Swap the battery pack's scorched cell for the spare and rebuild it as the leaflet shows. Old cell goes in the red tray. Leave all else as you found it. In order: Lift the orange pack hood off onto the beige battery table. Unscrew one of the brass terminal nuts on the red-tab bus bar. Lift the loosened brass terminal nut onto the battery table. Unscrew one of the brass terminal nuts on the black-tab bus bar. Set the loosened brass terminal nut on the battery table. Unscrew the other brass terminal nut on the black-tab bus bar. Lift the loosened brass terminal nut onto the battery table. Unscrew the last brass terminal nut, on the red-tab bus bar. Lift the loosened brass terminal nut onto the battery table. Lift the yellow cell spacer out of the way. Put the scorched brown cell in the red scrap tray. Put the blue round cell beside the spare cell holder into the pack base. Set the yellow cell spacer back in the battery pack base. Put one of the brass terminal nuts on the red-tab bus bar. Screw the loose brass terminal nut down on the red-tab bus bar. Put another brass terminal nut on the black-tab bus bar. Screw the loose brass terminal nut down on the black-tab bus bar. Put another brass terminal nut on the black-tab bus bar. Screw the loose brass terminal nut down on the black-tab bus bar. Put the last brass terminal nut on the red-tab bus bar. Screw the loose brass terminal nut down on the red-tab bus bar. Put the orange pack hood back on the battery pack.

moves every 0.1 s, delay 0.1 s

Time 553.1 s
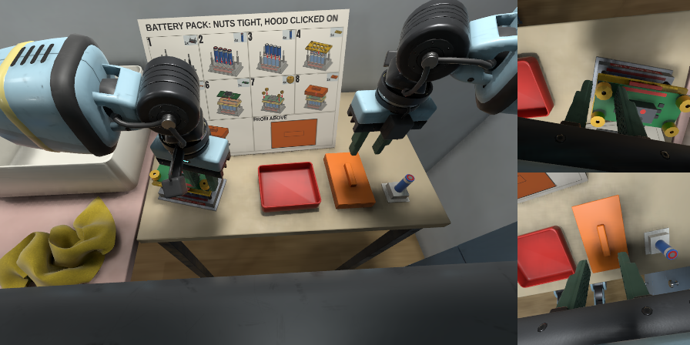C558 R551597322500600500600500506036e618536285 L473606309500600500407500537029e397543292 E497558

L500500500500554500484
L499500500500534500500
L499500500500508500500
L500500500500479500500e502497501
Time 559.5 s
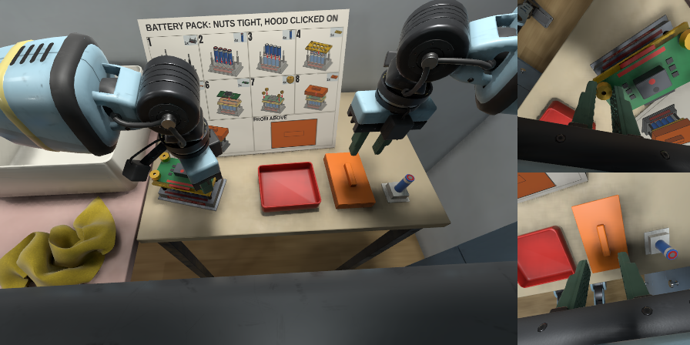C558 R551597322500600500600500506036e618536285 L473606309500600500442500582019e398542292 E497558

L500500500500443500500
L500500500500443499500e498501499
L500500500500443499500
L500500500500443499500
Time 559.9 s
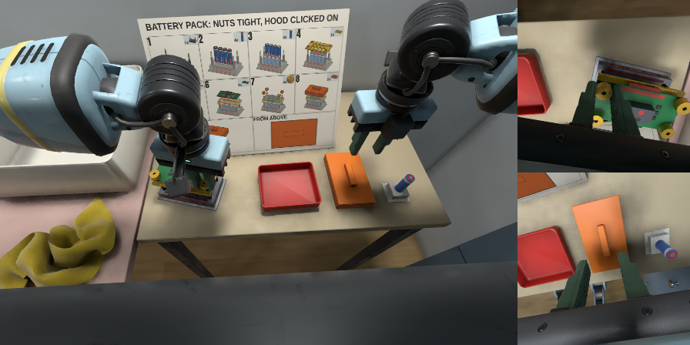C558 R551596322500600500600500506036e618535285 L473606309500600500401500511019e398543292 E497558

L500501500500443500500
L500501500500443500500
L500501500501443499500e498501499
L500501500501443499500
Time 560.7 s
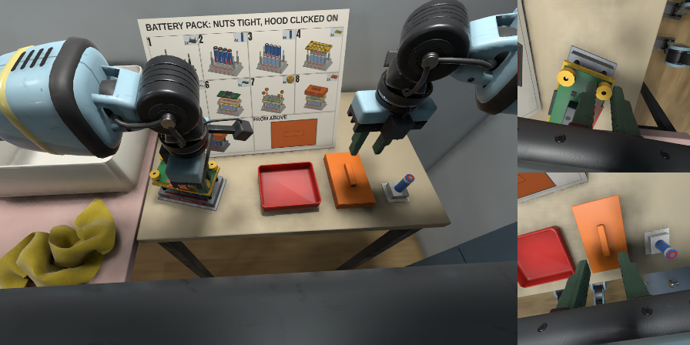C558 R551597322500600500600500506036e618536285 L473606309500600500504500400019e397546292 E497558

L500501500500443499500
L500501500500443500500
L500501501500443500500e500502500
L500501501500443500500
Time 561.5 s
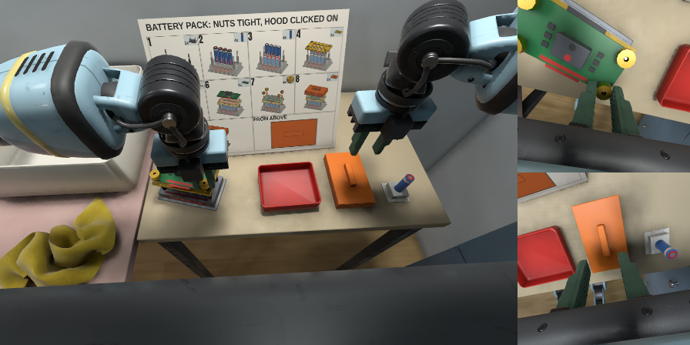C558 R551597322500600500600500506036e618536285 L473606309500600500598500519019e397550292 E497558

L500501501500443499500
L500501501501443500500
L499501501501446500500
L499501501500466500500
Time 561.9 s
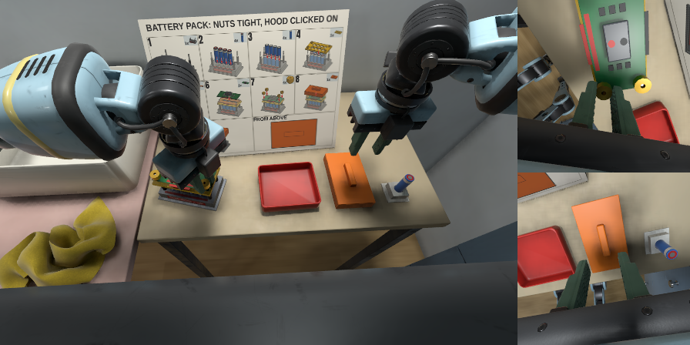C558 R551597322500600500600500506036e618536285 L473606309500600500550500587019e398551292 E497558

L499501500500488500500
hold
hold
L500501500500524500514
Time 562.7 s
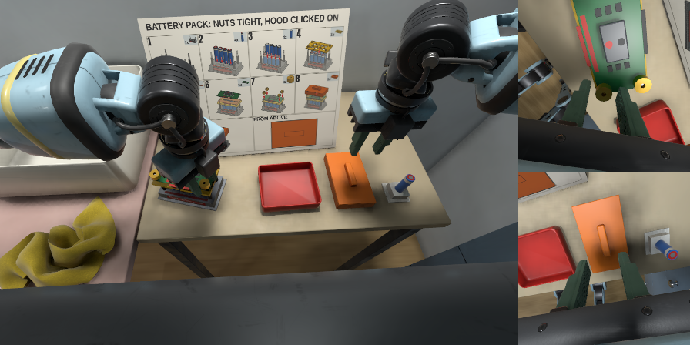C558 R551596322501600500600499506036e619535285 L473606309500600500570500571033e397550291 E497558

L500500499500558500500e499494500
L500499500500557500506
L500499500500557500500
L500501500500557500500
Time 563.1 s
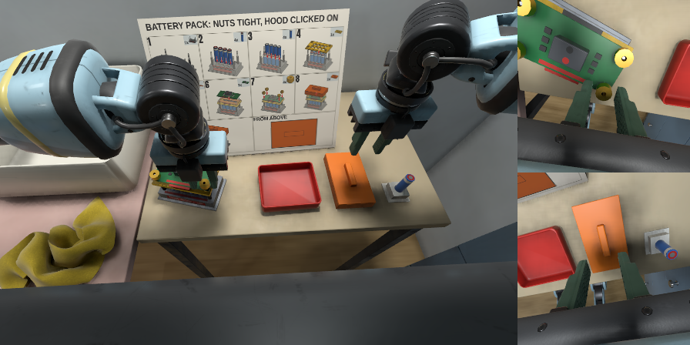C558 R551596322500600500600500506036e618535285 L473606309500600500600500492029e397548292 E497558

L500500500500557500500
L500500500500557501500e501493501
L500500500500557501500
L500499500500557500500
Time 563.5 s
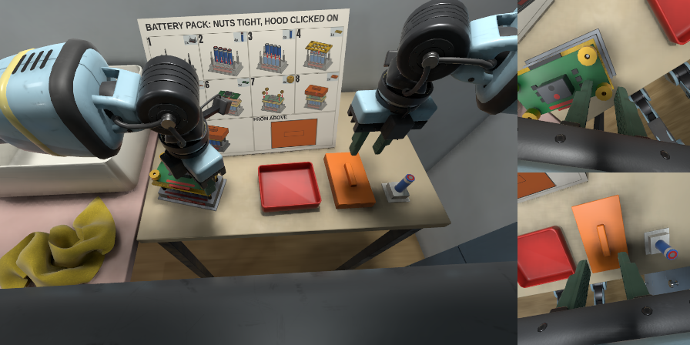C558 R551596322500600500600499506036e619535285 L473606309500600500559500419029e397547292 E497558

L500500500500558500500
L500500500500558500500
L500500500500557501500e501495501
L500500500500557501500
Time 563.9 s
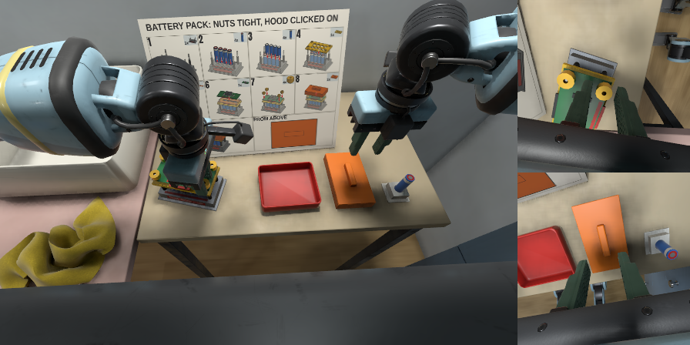C558 R551597322500600500600499506036e618536285 L473606309500600500476500403029e397546292 E497558

L501500500499557501500
L500500500499557501500
L500500500500557500500e499495500
L499500500500558500500
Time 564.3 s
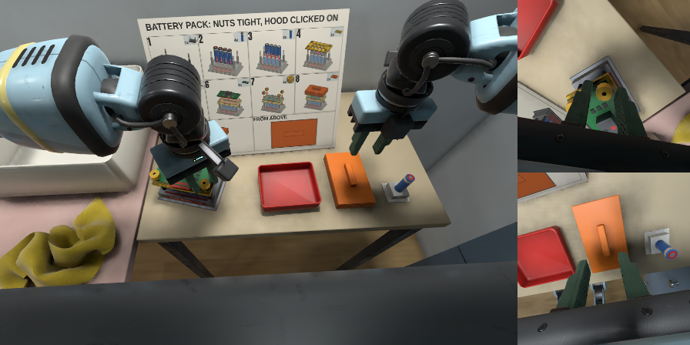C558 R551596322500600500600500506036e618535285 L473606309500600500411499455029e398545292 E497558

L500500500500558500500
L500500500500557500500
L500500500500557501500
L500500500500557501500e502495501
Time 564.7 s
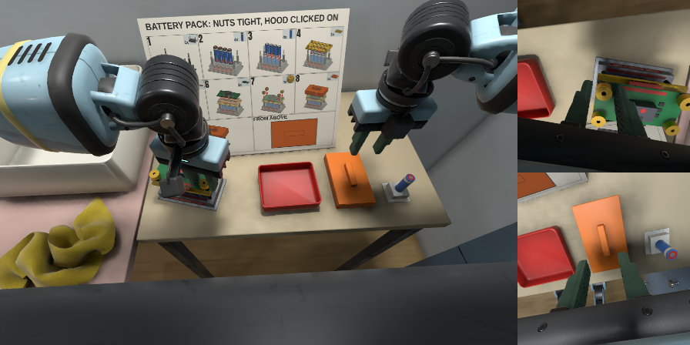C558 R551596322500600500600500506036e618535285 L473606309500600500408500539029e397543292 E497558

L500500500500553501484
L500500500500532500500
L500500500500506500500
L500500500500476500500
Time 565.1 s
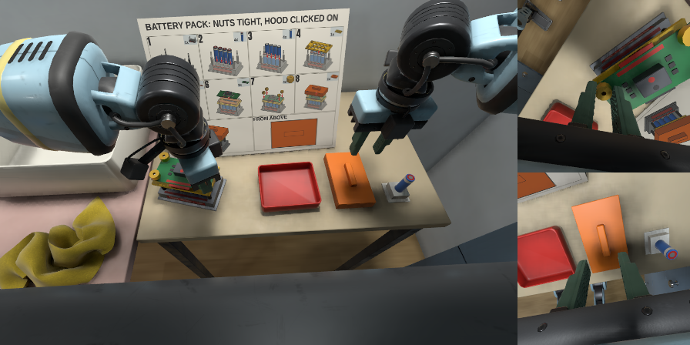C558 R551596322500600500600500506036e618535285 L473606309500600500455500589019e397542292 E497558

L500500500500454500492
L500500500500444500500e500500500
L500500500500443499500
L500500500500443499500
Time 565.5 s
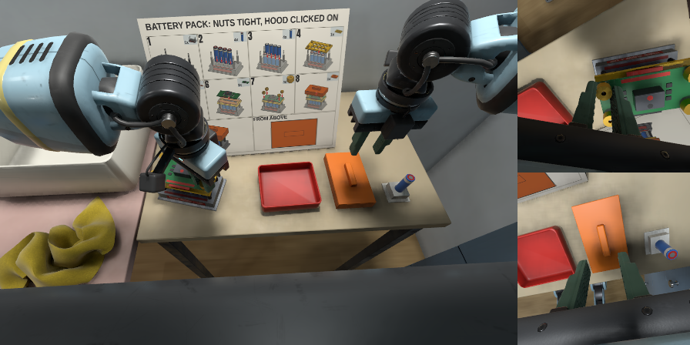C558 R551596322500600500600500506036e618535285 L473606309500600500414500551019e398543292 E497558

L500500500500443499500
L500500500500443499500e501501500
L500500500500443499500
L500500500500443499500
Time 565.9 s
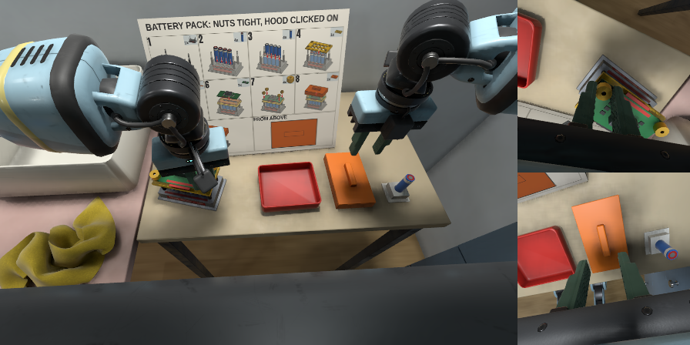C558 R551597322500600500600499506036e618536285 L473606309500600500405500468019e398544292 E497558

L500500500501443499500
L500500500501443500500
L500500500500443500500e500501500
L500500500500443499500
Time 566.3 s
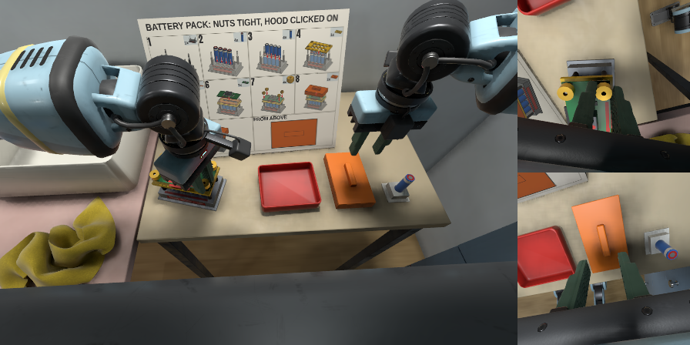C558 R551597322500600500600500506036e618536285 L473606309500600500462500408019e397546292 E497558

L500500500500443499500
L500500500500442500500
L500500500500443500500e500501500
L500500500500443500500
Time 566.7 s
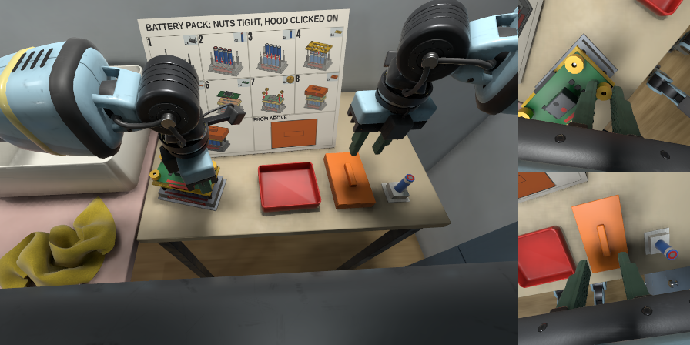C558 R551597322500600500600500506036e618536285 L473606309500600500546500411019e397547292 E497558

L500500500500443500500
L500500500501443499500
L500500500501443499500e498503499
L500501500500443500500
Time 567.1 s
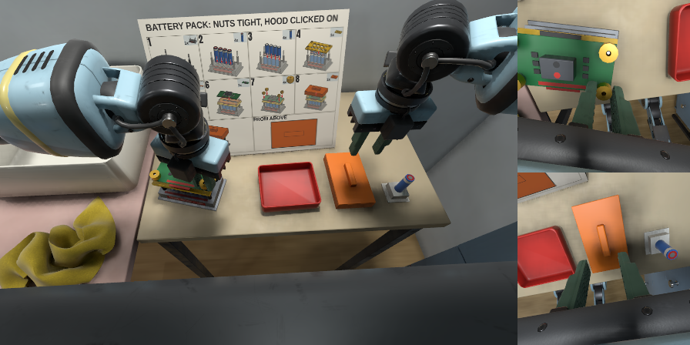C558 R551597322500600500600500506036e618536285 L473606309500600500597500476019e397549292 E497558

L500501500500443500500
L500501500500443499500
L500501500500443499500e499504499
L500501500500443499500
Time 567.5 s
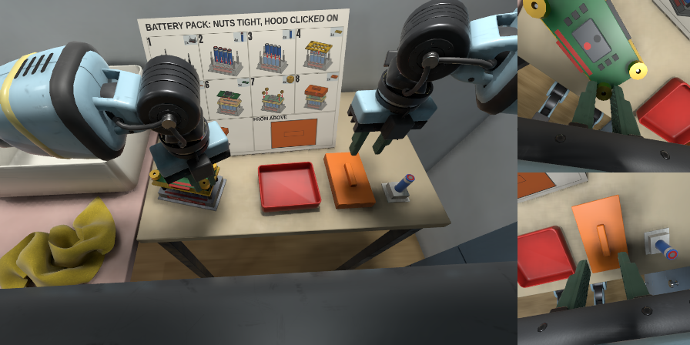C558 R551596322500600500600500506036e618535285 L473606309500600500581500558019e397551292 E497558

L500501500500447500500
L500501500500467500500
L500501500500488500500
hold
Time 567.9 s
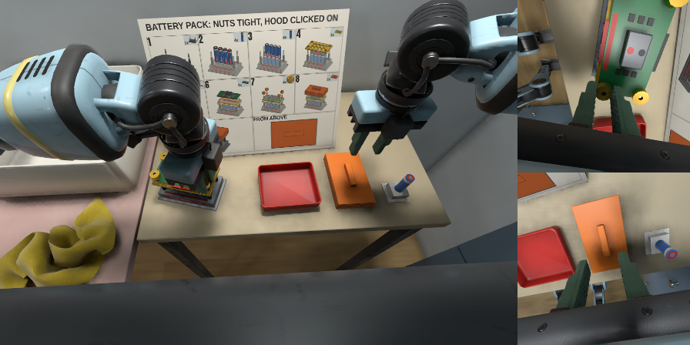C558 R551596322500600500600500506036e618536285 L473606309500600500524500597019e398552291 E497558

hold
L500501500500524500514e499495500
L500501500500548500510
L500500501500557500500
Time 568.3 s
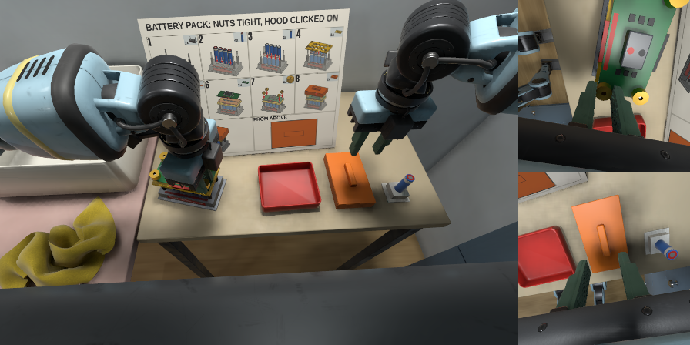C558 R551597322500600500600500506036e618536285 L473606309500600500535500594025e398552291 E497558

L500500500500558500500
L500499500500557501500
L500500500500557501500e500493501
L500500500500557500500
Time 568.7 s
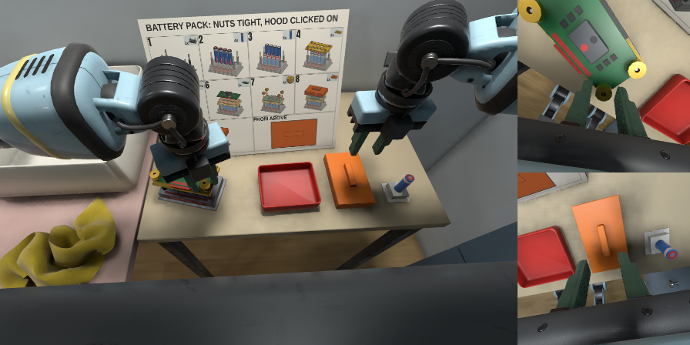C558 R551597322500600500600499506036e618536285 L473606309500600500594500535029e397550292 E497558

L500499500500557500500
L500500500500558501500
L500500500500558501500
L500500500500557500500e501493501
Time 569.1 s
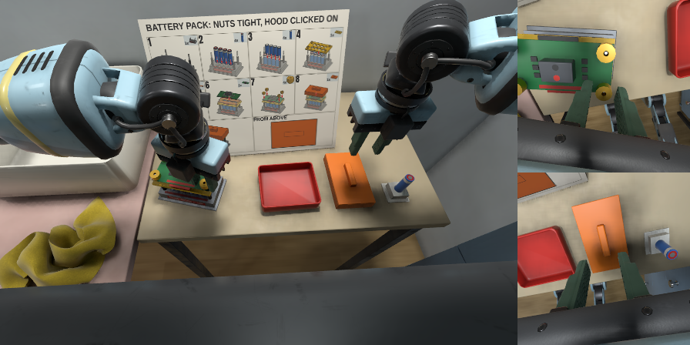C558 R551597322500600500600499506036e618536285 L473606309500600500587500451029e397548292 E497558

L500500500499557500500
L500499500500558500500
L500500500500557500500
L500500500500557501500
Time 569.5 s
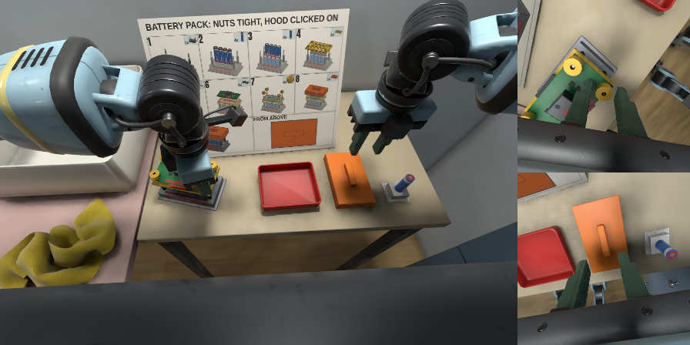C558 R551596322500600500600500506036e618535285 L473606309500600500519500402029e397546292 E497558

L500500500500557501500
L500500500500557500500e500494500
L500500500500557500500
L500500500500557501500
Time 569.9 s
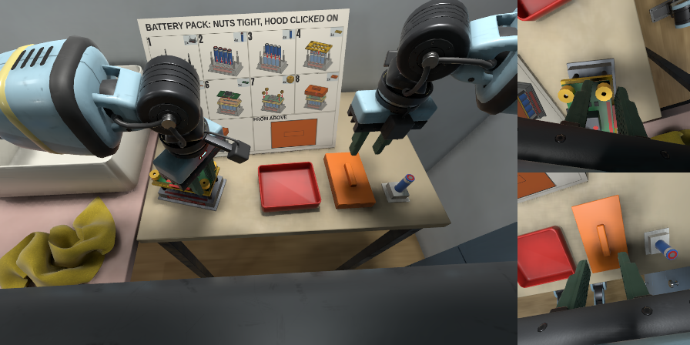C558 R551597322500600500600500506036e618536285 L473606309500600500438500422029e397545292 E497558

L500500500499558501500
L500500500499558501500
L500500500500557500500e500496500
L500500500500557500500
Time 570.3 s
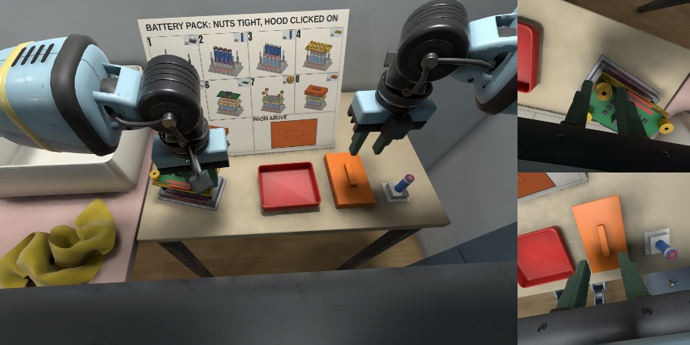C558 R551597322500600500600500506036e618536285 L473606309500600500400500497029e398544292 E497558

L500499500500557500500
L500500500500557501500
L500500500500553501484
L500500500500532500500
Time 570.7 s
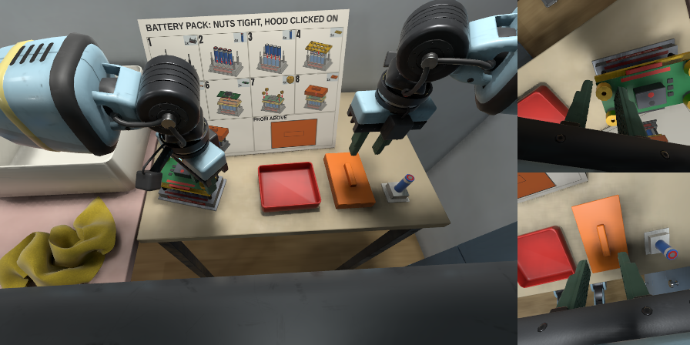C558 R551597322500600500600500506036e618536285 L473606309500600500432500574029e398543292 E497558

L500500500500506500500e499497500
L500500500500476500500
L500500500500454500500
L500500500500444499492
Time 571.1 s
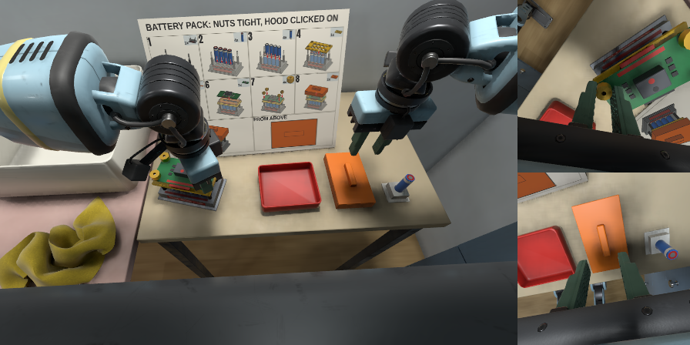C558 R551597322500600500600499506036e618536285 L473606309500600500442500582019e398542292 E497558

L500500500500443499500e500500500
L500500500500443499500
L500500500500443500500
L500500500500443499500
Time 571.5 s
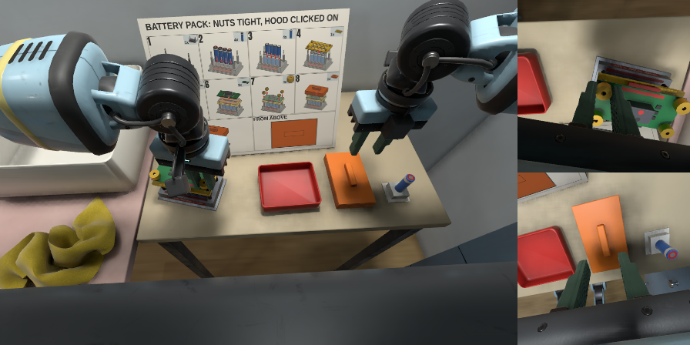C558 R551596322500600500600500506036e618535285 L473605309500600500401500511019e398543292 E497558

L500500500500443499500
L500500500500443500500e500501500
L500500500501443500500
L500501500501443500500
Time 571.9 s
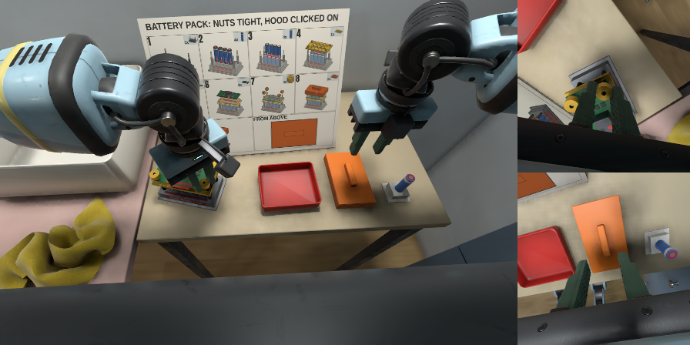C558 R551596322500600500600500506036e619535285 L473605309500600500427500432019e398544292 E497558

L500501500500443499500
L500501500500443499500e499502499
L500501500500443499500
L500501500500443500500
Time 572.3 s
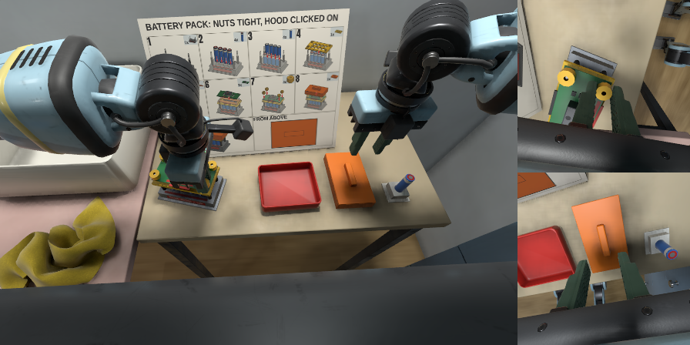C558 R551596322500600500600499506036e619536285 L473606309500600500504500400019e397546292 E497558

L500501500500443500500
L500501500500442500500e500502500
L500501500501443500500
L500501500500443500500
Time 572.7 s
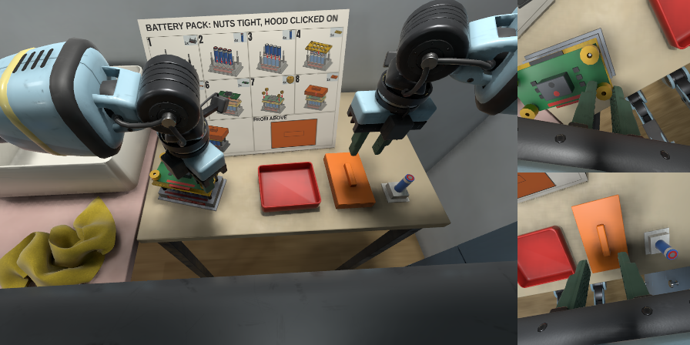C558 R551597322500600500600500506036e618536285 L473606309500600500579500438019e397547292 E497558

L500501500500443499500
L500501501500443499500e501503500
L500501500500443500500
L500501500500443500500
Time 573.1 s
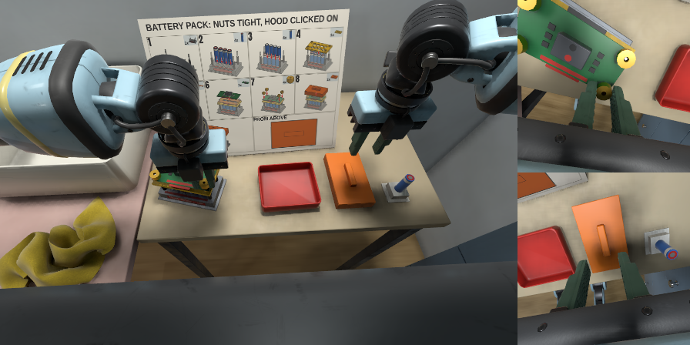C558 R551597322500600500600500506036e618536285 L473606309500600500598500519019e397549292 E497558

L500501500501443500500
L500501500500443500500
L500501500500447500500e500502500
L500499500500467500500
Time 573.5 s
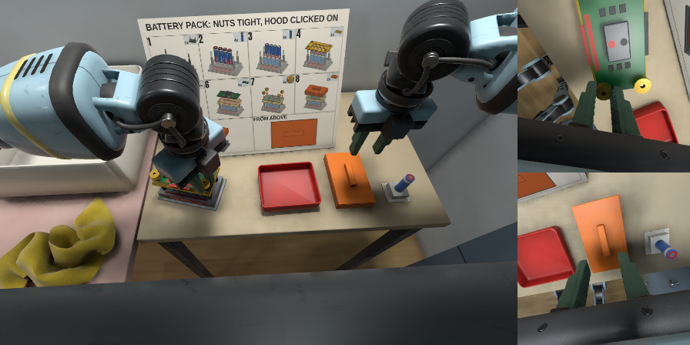C558 R551596322500600500600500506036e618535285 L473605309500600500550500587019e397551292 E497558

L500498500500488500500
hold
hold
hold
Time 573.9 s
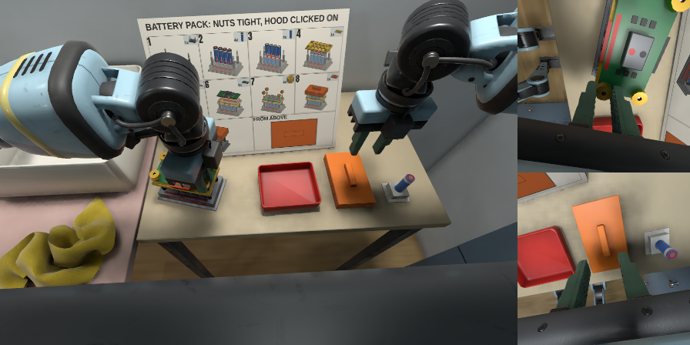C558 R551596322500600500600500506036e618535285 L473605309500600500522500598019e398551292 E497558

L500497500
L500493500
L502489501
L503487502
L504488502
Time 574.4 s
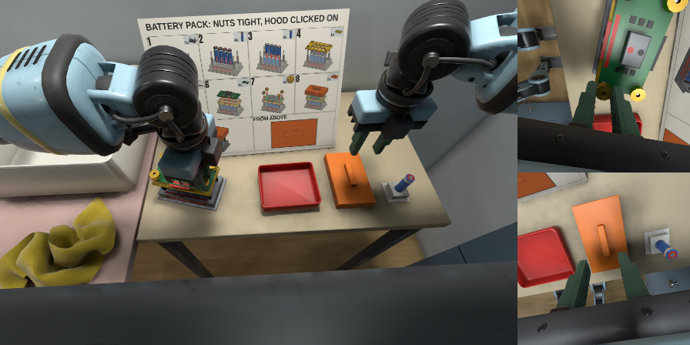C558 R551596322500600500600499506036e619535285 L473602309500600500522500598019e398550292 E497558

L504491501
hold
hold
L500500500
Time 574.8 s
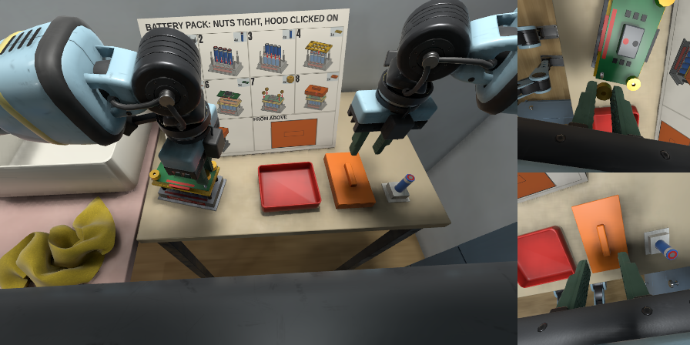C558 R551596322500600500600500506036e618535285 L475598310500600500522500598019e399548293 E497558

hold
L500500500500502500500
L503500501500510500500
L506500501500521500500
L509501502500534500500
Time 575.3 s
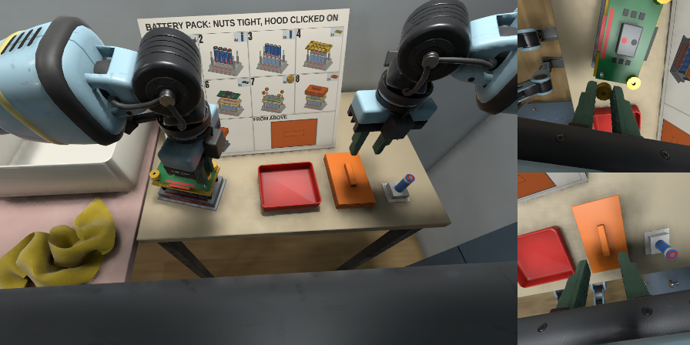C558 R551596322500600500600499506036e619535285 L475598310500600500528500596019e400548293 E497558

L511501503500543500500
L512501503500548500500
L512501503501549500500e511495505
L513501503501549500500
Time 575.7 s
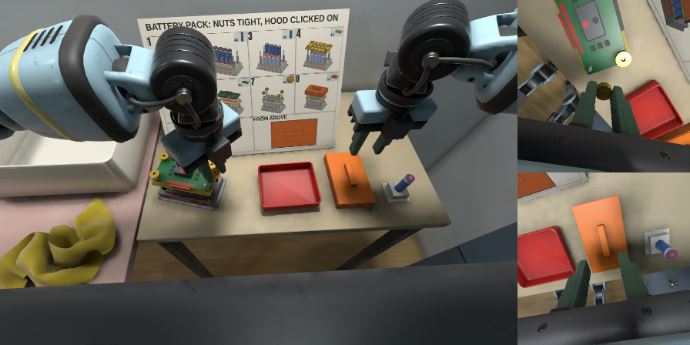C558 R551596322501600500600499506036e618535285 L480599311500600499578500563019e404548295 E497558

L513500502500549500500
L512501502500549501500
L512501503500549501500
L513501503500549500500
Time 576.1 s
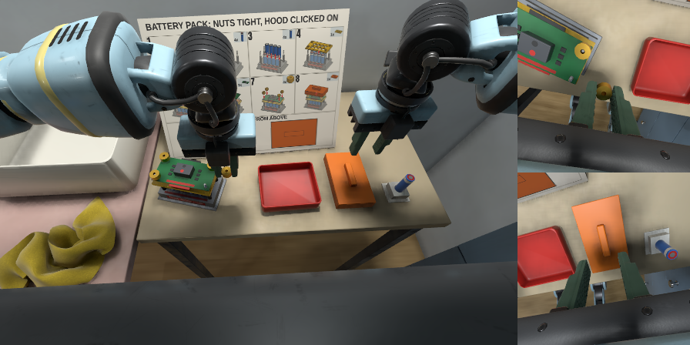C558 R551596322501600500600499506036e618535285 L485599312500600500600500494019e409546297 E497558

L512501503500549500500
L512503502500548500500
L510508502500546500500
L507521501500542500500e507506501
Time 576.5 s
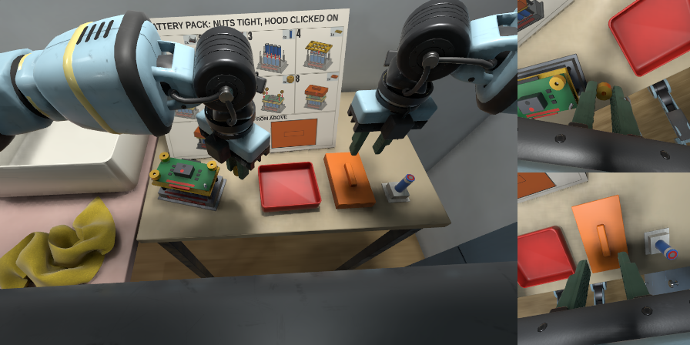C558 R551596322501600500600499506036e618535285 L491600313500600500570500428019e414546299 E497558

L503533501500538500500
L501540501500535500500
L500542500500532500500
L500535500500525500500
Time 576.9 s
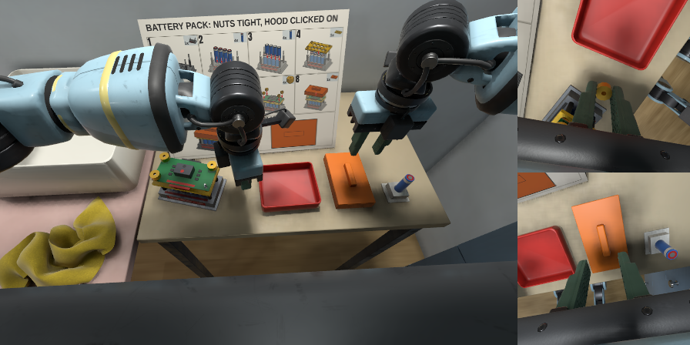C558 R551597322501600500600499506036e618536285 L493613314500600500518500402019e416552299 E497558

L500526500500517500500
L500515500500508500500
L500507500
L500503500500500500500
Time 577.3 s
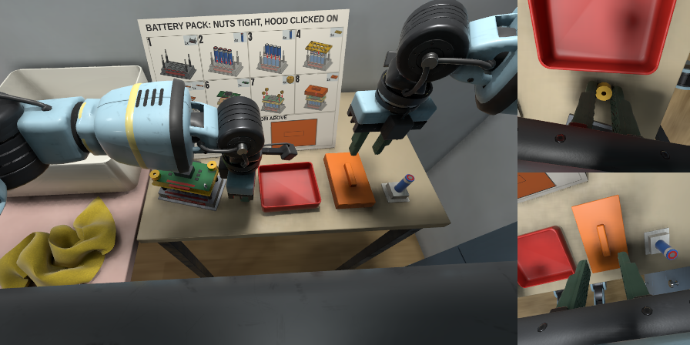C558 R551597322500600500600499506036e618536285 L493625313500600500491500400019e417557298 E497558

hold
L500503500500500500500
hold
L500500500
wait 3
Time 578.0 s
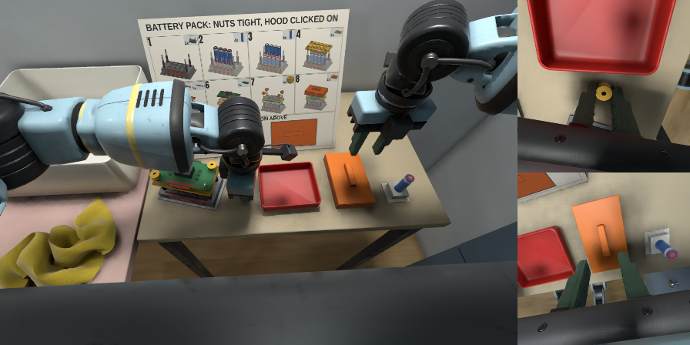C558 R551597322500600500600500506036e618536285 L493625313500600500490500400019e417557298 E497558

L500500500500500500515
L500500500500500500508
L500500500500500500505
L500499500
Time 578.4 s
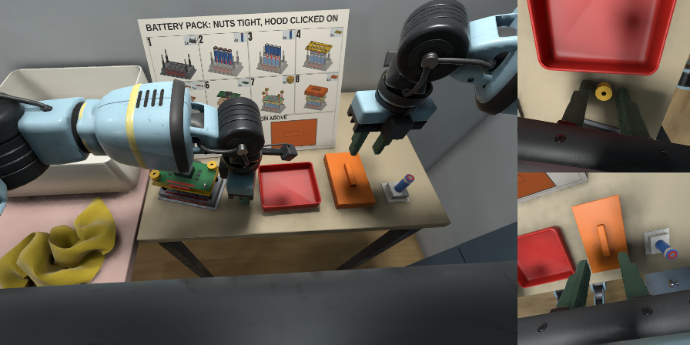C558 R551597322500600500600500506036e618536285 L493625313500600500491500400027e417557298 E497558

L500496500
L500484500500506500500
L500470500500513500500
L500458500500523500500
